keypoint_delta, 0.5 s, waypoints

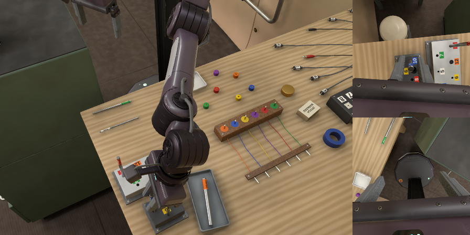R -210 570 720, 0 100 0, -89 0 47, 110. L -54 679 258, -36 93 -11, -30 -1 95, 24. Camera 784, 1 81 58, 100 -1 0

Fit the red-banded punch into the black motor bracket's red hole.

R500500500500500500500500500 L484440515506502495512502497
